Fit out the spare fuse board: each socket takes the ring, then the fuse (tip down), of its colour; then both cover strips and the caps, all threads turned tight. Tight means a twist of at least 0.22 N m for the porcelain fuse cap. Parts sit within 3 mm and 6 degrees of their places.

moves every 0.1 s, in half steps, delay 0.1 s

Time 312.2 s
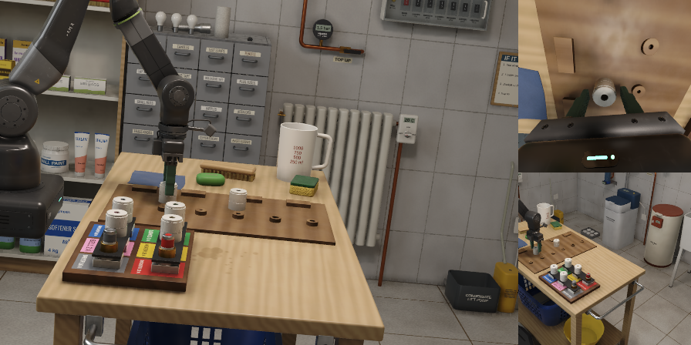C514 R459640749500600500517500401050e414501753

R498500500
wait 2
R498484500500496500500
R498466496500490500500
R500438486500476500500
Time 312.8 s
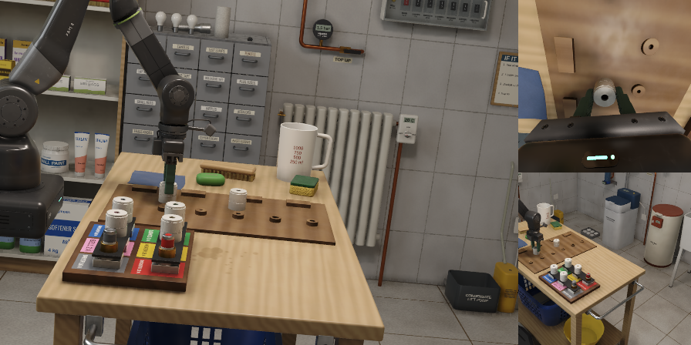C514 R459639749500600500518500402040e413500753

R501418470500462500500
R502416446500452500500
R504428424500446500500
R508446406500442500500
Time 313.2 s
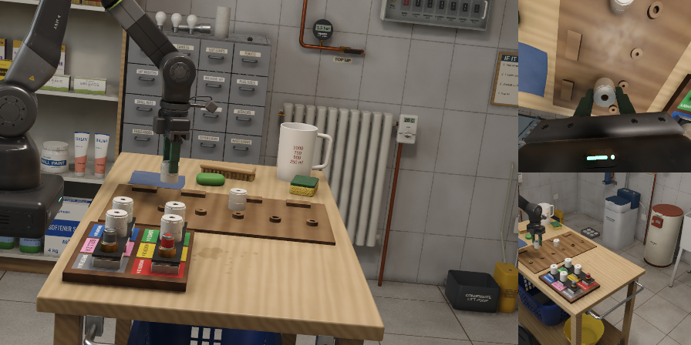C514 R460624743500600500542500409040e400495747

R509462396498442500500
R510478390498446500500
R510488388498450500500
R510496388498452500500
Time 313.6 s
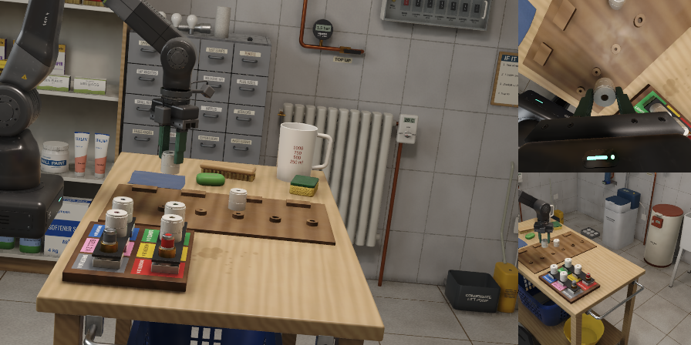C514 R461615722500600501575500434040e396493739

R510500388498454500500
R510500388498456500500
R510500386498458500500
R510500386498458500500
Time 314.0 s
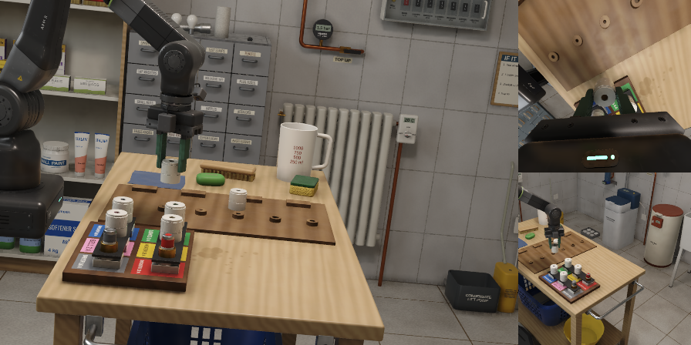C514 R464615698500600501593500463040e402495731

R510502388498456500500
R510502390498456500500
R508500390498456500500
R508500390500454500500
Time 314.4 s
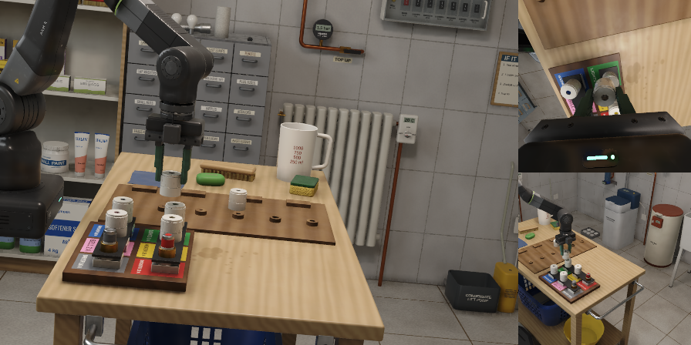C514 R466615674500600500600500494040e409500720

R508500390500452500500
R510502390498446500500
R510504392498442500500
R509510400498452500500
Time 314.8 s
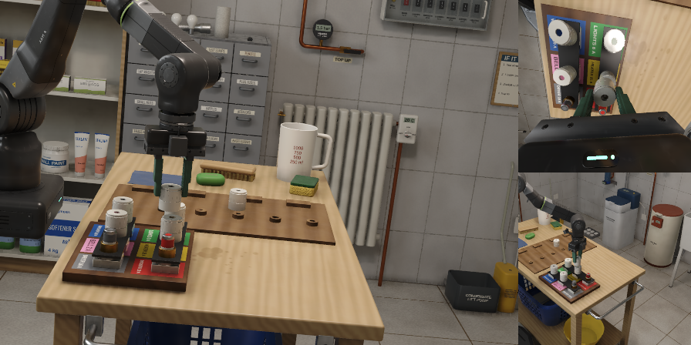C514 R468615650500600501595500530040e415506707

R505516412498470498500
R504530442498484498500
R501540474500490500500
R499538494
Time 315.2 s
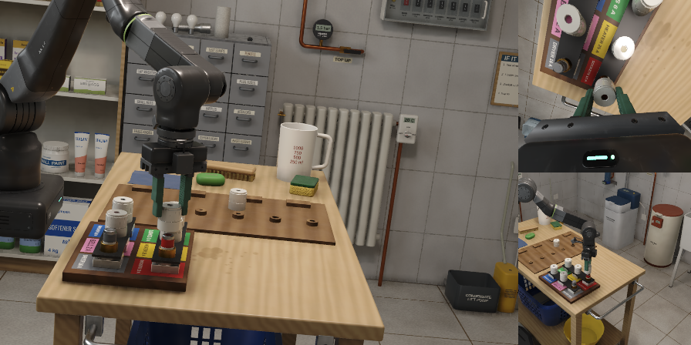C514 R470620632500600500585500553040e420514695

R498526500
R498512504
hold
R498498502
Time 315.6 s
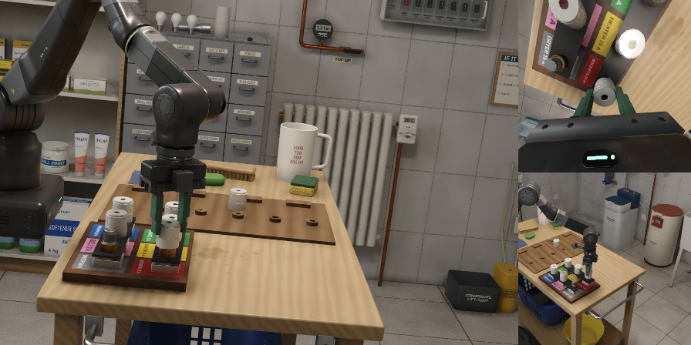C514 R470626631500600500584500555040e422517693

hold
hold
hold
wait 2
R497496506
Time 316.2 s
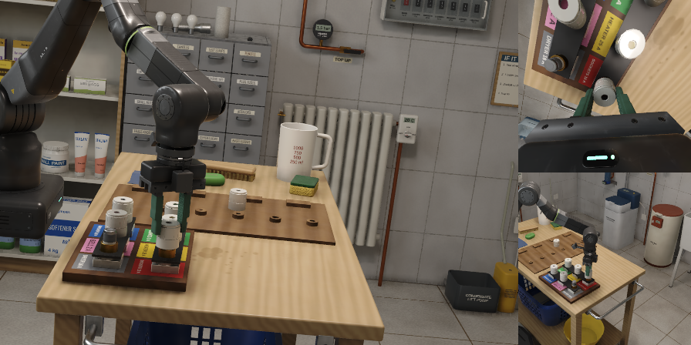C514 R470626631500600500584500555040e422517693

hold
hold
hold
R498502502
R498506502
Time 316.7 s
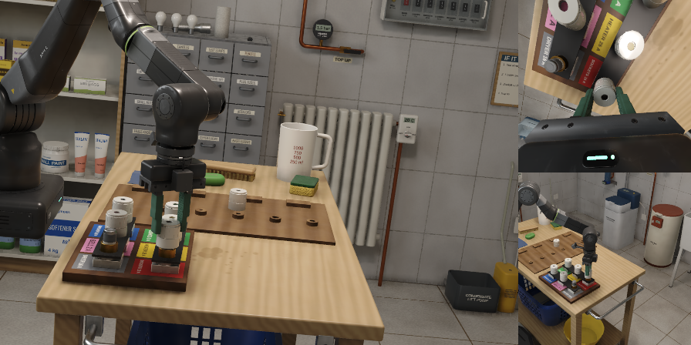C514 R470626631500600500584500555040e422517693

R498508502
R498506502
R498506502
R498506502
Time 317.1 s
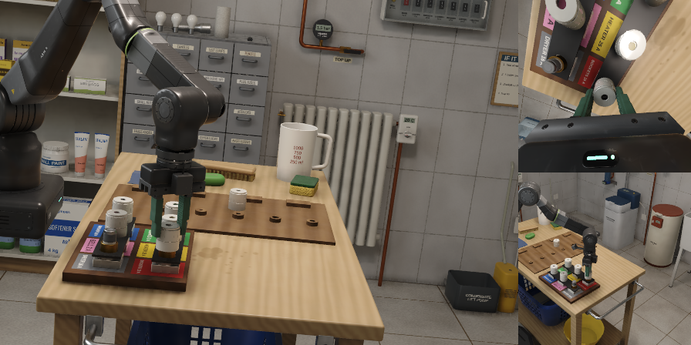C514 R470628631500600500584500555041e423518693

hold
hold
R498504504500532500500
R498504504500564500500
